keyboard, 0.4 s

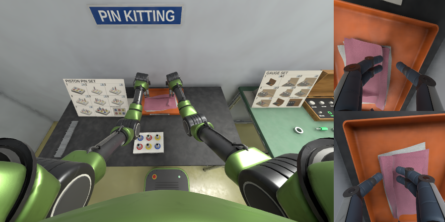R 38 726 643, 0 100 0, 5 0 -100, 29, tips 0 -24 146, 12 22 147, -12 22 147. L -169 726 639, 0 100 0, -12 0 99, 28, tips 0 24 146, 12 -22 147, -12 -22 146. Base. Head 0 57. Camera 1655, 0 84 54, 100 0 0

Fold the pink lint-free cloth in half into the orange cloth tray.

R> r31 s24 L> r30 s23
